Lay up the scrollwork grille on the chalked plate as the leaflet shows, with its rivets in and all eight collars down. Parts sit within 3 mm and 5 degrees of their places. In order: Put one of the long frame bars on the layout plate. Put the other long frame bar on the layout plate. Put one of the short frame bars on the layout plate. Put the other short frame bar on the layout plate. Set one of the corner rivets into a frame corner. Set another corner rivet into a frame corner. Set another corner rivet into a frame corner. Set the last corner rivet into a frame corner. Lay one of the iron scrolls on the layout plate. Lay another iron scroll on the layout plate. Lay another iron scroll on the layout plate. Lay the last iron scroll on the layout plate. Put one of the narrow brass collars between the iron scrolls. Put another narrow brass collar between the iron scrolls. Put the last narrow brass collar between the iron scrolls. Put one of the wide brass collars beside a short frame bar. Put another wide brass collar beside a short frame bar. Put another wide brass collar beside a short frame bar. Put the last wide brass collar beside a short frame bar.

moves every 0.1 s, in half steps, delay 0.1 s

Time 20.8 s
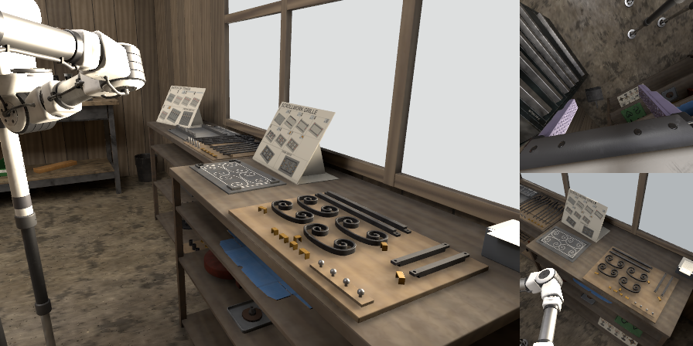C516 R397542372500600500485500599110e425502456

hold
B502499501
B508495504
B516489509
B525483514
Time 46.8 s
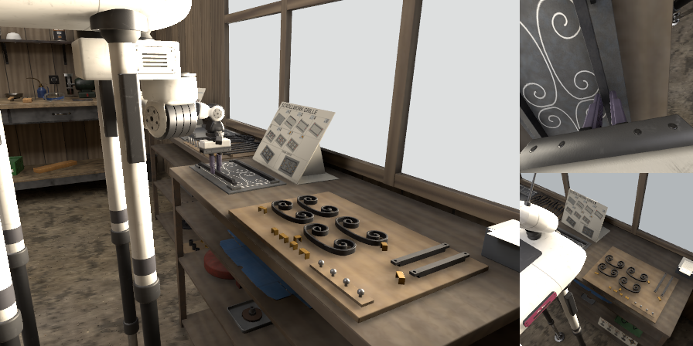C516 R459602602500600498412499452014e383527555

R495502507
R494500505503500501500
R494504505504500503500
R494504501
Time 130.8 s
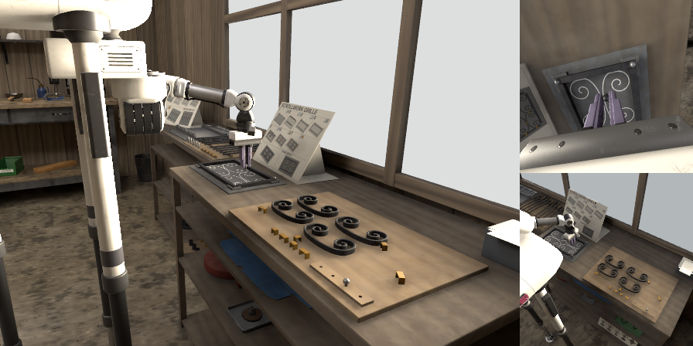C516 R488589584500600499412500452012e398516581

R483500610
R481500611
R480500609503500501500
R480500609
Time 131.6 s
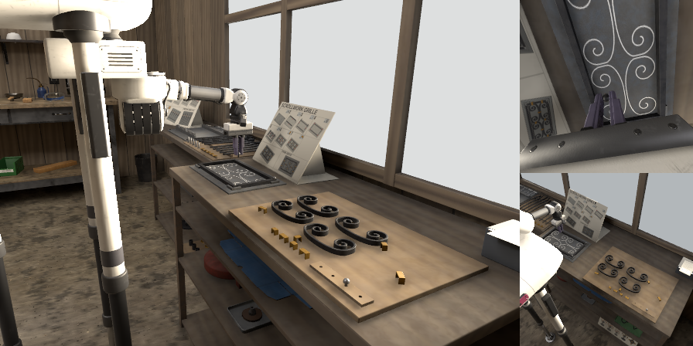C516 R480589630500600499412499452012e403521583

R482508604503500501500
R485514593
R491524570
R495532547
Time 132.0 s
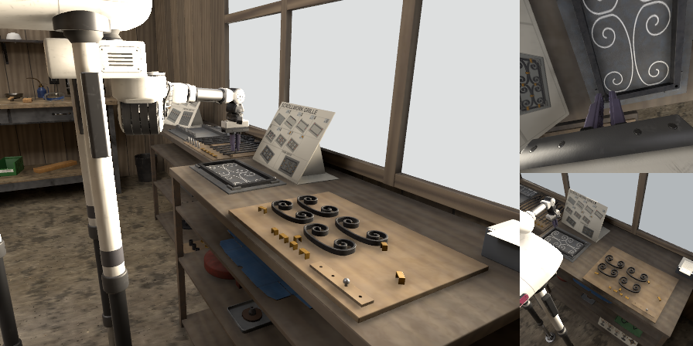C516 R476590651500600499412499452012e414525586

R498530526
R500522509
R501512502
hold
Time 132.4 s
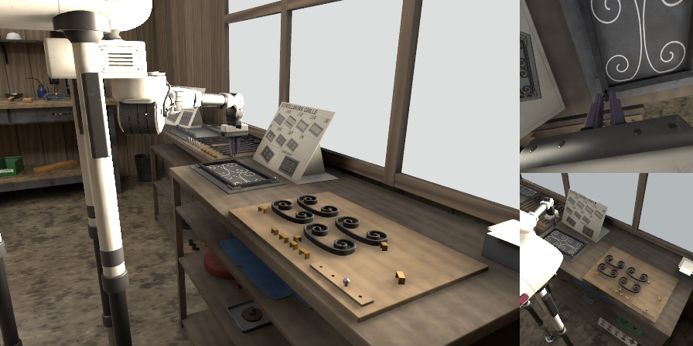C516 R475596658500600499412499452012e421530586

hold
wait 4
R500504500
R500506500499500498500
R500510500
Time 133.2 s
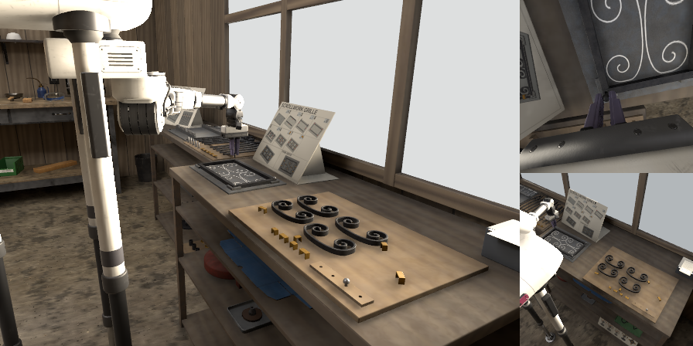C516 R475597658500600499412499452012e421530586

R500510500
R500510500
R500508500
hold
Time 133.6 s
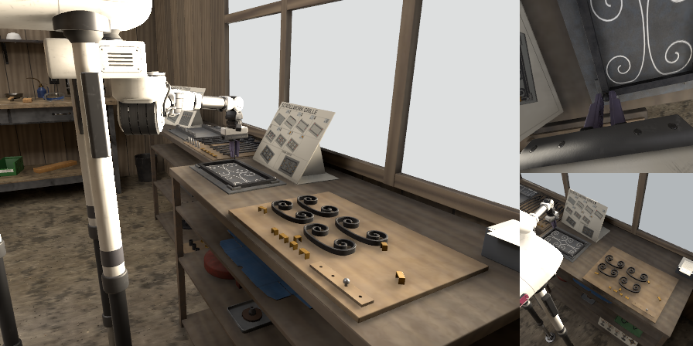C516 R475599658500600499412500452012e421531586

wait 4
R502500499
hold
hold
R502502499
R502504499502500499500
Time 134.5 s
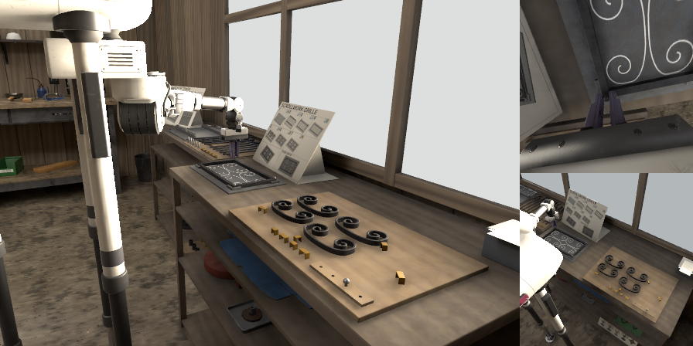C516 R475600658500600499412500452012e421532586

R501508497
R501508497
R502506499
R502504499
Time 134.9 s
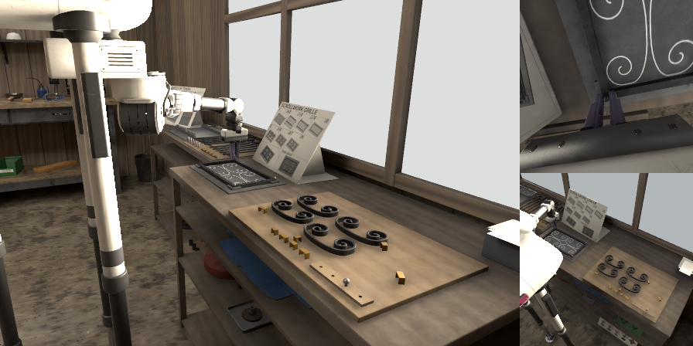C516 R475601658500600500412501452012e420532586

hold
hold
R500502500498500501512
hold
hold
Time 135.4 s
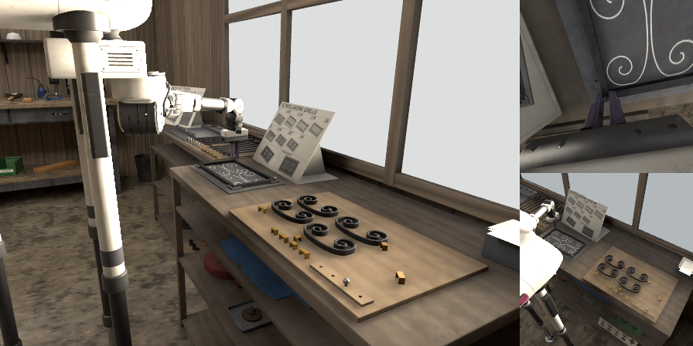C516 R476601658500600500412500452012e421532586

hold
hold
R500500500
R500498500
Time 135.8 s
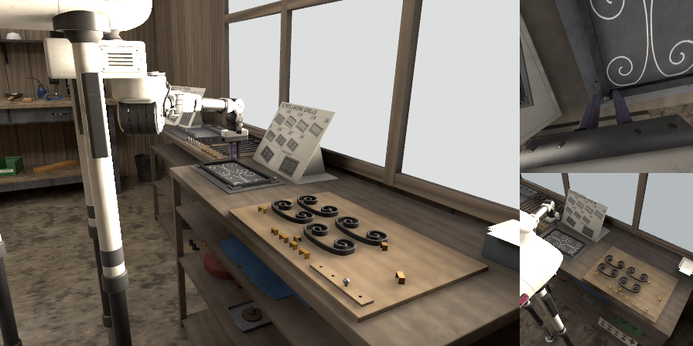C516 R476601658500600500412500452024e421532586

R500496500
R500494500
hold
hold
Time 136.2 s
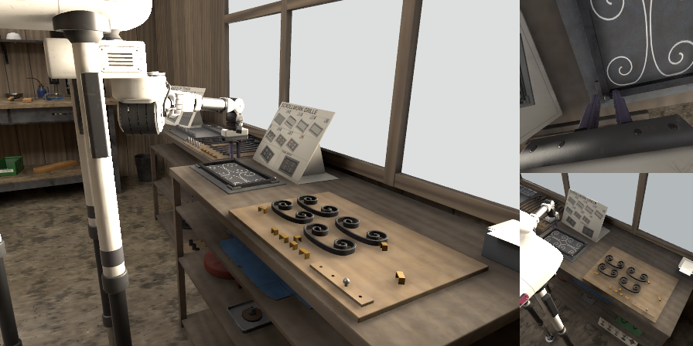C516 R476601658500600500412500452024e421532586

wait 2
R500490500
R501480497
R505468479
R511466456
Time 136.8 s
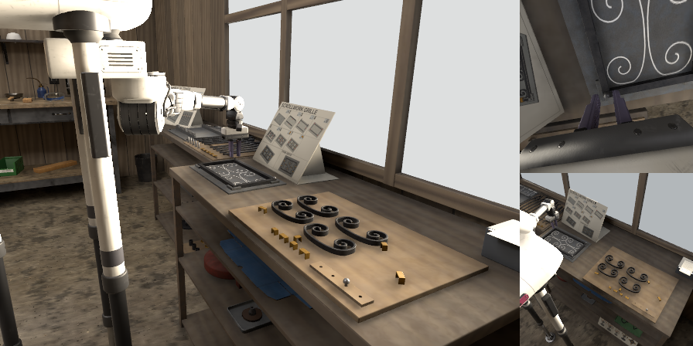C516 R476598657500600500412500452024e420531586

R519474427499500498500
R526484406
R528494393
R529498391
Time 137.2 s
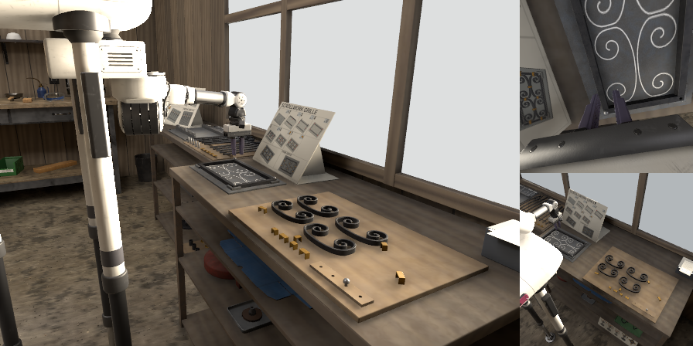C516 R480593641501600500412501452024e410525585

R528502389
R529500391e475496495
R529500391e482498496
R531500390e492494497
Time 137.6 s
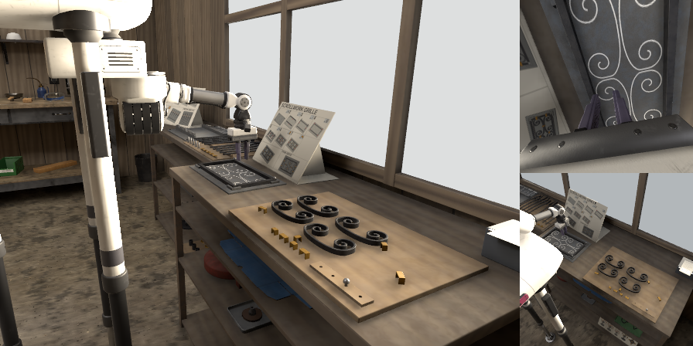C516 R486593619500600501412501452024e402522583

R529500391e499488498
R527500391
R527502391
R530500392
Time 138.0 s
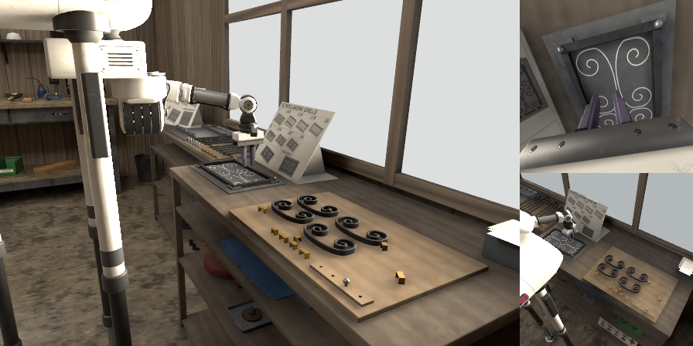C516 R492593596500600501412501452024e402520583

R530498392
R529500391497498499500
R527500391
R528500393498500501500
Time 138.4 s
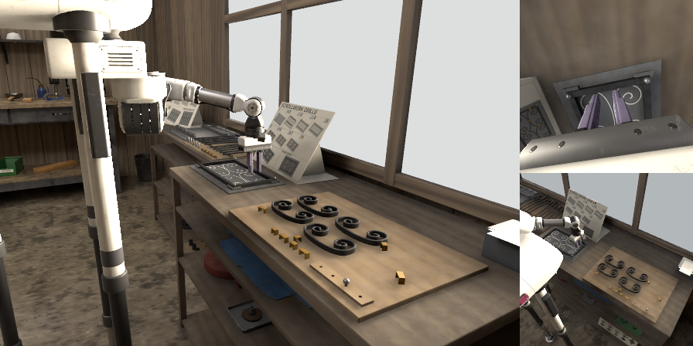C516 R498593573501600501413501451024e407518584

R528500393
R527500391
R527500391
R528498393
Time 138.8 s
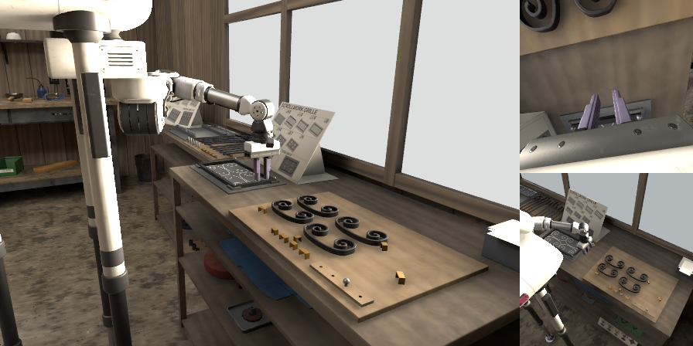C516 R504593550500600501413501451024e419517585

R528500393
R528500393
R527500391
R527500391
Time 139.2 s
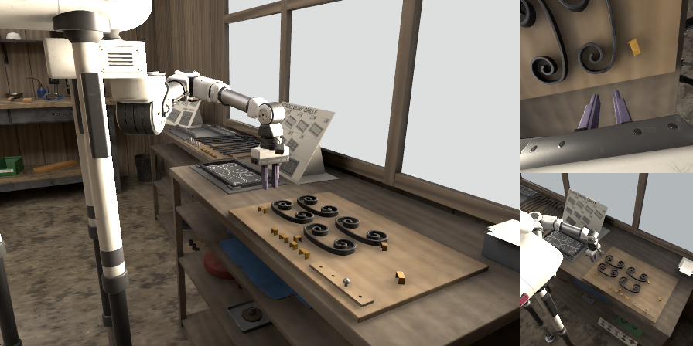C516 R510593528501600501413501451024e437516584

R528500393498498501500
R528500393e603510460
R528500393e601510455
R528500393500500500500e600508446
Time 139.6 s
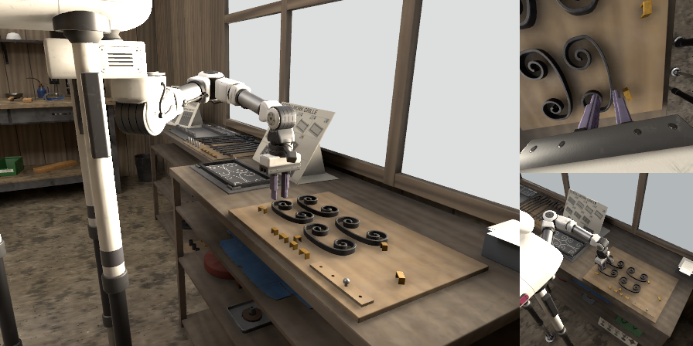C516 R516593505500600500413500451024e459517577

R528498393e599506438
R528500393
R528500393
R528500393
